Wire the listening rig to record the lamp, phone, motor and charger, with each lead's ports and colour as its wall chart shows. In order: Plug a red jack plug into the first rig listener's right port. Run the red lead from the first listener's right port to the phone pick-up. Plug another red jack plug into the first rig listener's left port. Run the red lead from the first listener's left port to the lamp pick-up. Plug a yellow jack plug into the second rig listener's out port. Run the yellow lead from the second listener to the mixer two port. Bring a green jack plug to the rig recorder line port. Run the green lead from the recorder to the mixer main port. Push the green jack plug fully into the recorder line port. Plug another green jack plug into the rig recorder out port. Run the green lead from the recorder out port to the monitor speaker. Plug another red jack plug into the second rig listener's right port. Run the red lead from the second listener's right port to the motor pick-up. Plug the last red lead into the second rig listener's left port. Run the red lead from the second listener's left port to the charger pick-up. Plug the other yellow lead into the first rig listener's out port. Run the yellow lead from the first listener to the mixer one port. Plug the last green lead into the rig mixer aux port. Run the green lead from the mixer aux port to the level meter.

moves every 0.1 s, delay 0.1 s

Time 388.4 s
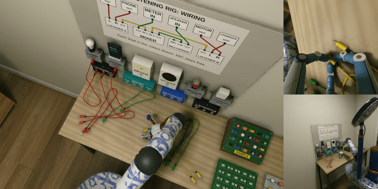C568 R512820315447583484580556523012t500486632i512506633m487507632e508716275

Rt500501498i496498496m504499497
hold
Rt500501499i495499497m504499497
Rt500501500i494499497m505499497
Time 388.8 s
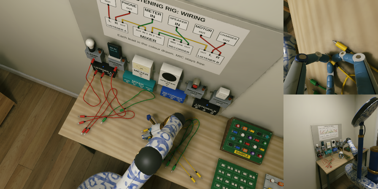C568 R512820315446583484580556523010t500487631i512505632m488506632e508716275

R500499500t500502500m506498497
R500494500i493498496m506498496
R500489500501501501500t500502499i492498495m507497495
R500486500501502501500t500502499i491497494m508497494
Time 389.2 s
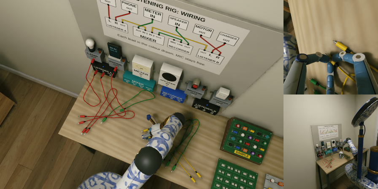C568 R512818315446583484579556523009t500489631i512505632m488506632e508715274

R501486500501502501500m509497494
R502484500501502502500t500502499i490497493m510497493
R502482499502503503500t500503499i489497493m511496493
R503480499503504503500i488496492m511496492
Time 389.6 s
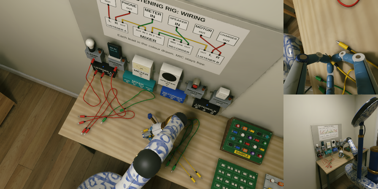C568 R513813316444582487579557522009t500489630i512505632m488506631e507713272

R503478500503505504500i488496491m512495491
R504476500503506505500t500503499i487496490m513495490
R505473500504507506500i486496490m514495490
R507469499506509507500i485495489m514495489
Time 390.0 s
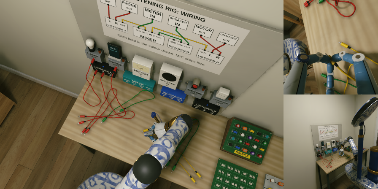C568 R514803316439579495577560519008t500490630i511505632m488506632e507709267

R508465499507511509500
R508461499508513511500
R509458500509515512500i485496488m515495489
R510454499511518514500
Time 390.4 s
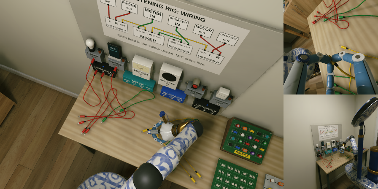C568 R517787316431571514572568513007t500491629i511505632m488506631e507705258

R511450499513520516500
R511448499514521517500
R511449500514522517500t500501500i484497488m515495488
R510450500514523517500
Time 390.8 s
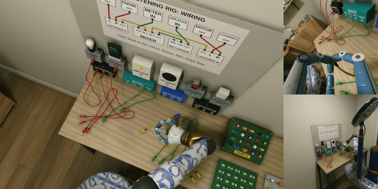C568 R521765317427549547559580508007t500491629i511505632m488506632e505699248

R509451499514522518500t500501501
R509450500514522518500
R510450501514522517500i484497487
R509450501515522517500m516495488
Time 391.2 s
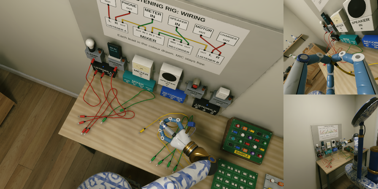C568 R526742318440519577540591508007t500491629i511505632m488506632e498694239

R509449501515523517500
R509446501514523517500t500500501m516495487
R509443502514522517500i484498488
R509441503514521517500m516494487
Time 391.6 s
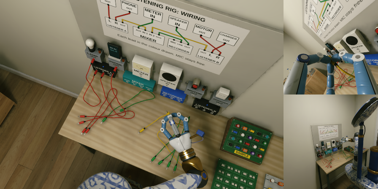C568 R531718319468489594521596518007t500491630i511505632m488507632e483688233

R510441503513520515500
R510442502511518513500
R509445502509514511500t500500501i483498487
R509451503506509507500
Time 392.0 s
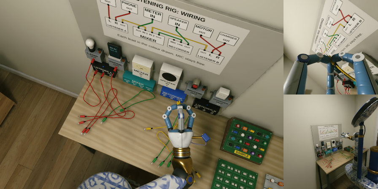C568 R538689320503467594507594533007t500491630i511505632m488507632e463686228

R509456502503506504500t500500502
R508460502502503502500i483499488
R506464502
R507469501
